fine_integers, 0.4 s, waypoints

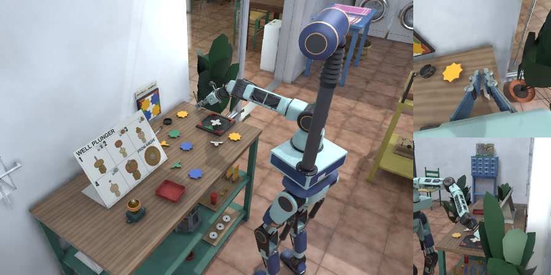R 845 26 44, 71 32 -62, 40 -91 -1, 9. Base. Camera -627 1073 1153, 64 -48 -61, -60 -80 0
84454,2568,4442,-26184,-5473,-12549,915,0,0,0

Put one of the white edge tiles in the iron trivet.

80776,2446,7269,-27460,-2509,-13131,36,0,-2,0
